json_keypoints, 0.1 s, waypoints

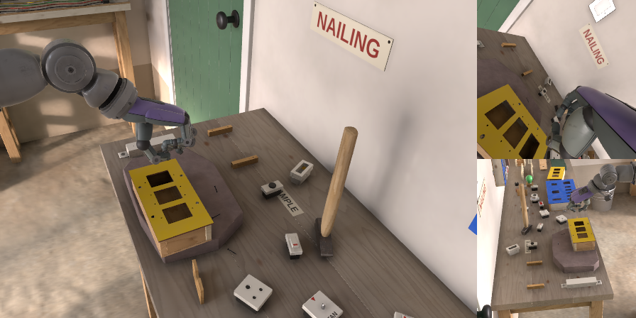R 697 -29 179, 11 -30 -95, 99 11 8, 0, tips 17 35 104, 19 61 104, 6 36 87, -9 32 78, -18 32 70. Base. Camera 543 -547 601, 37 69 -62, 89 -45 3
{"arm": {"points": [683.1, 7.0, 293.1, 686.6, -29.7, 178.5, 706.4, -27.6, 180.1], "thumb": [17.4, 35.0, 104.2], "index": [18.8, 61.2, 104.1], "middle": [6.1, 36.5, 86.8], "ring": [-8.5, 31.7, 78.4], "little": [-18.3, 32.2, 70.3]}, "base": [0.0, 0.0, 0.000]}

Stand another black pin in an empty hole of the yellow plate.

{"arm": {"points": [681.0, -9.1, 295.4, 672.8, -14.7, 175.4, 692.8, -14.5, 175.7], "thumb": [17.5, 35.1, 104.2], "index": [18.3, 61.7, 104.3], "middle": [6.0, 36.1, 87.2], "ring": [-8.9, 30.9, 77.7], "little": [-18.1, 32.4, 70.6]}, "base": [-0.1, -0.2, 0.000]}
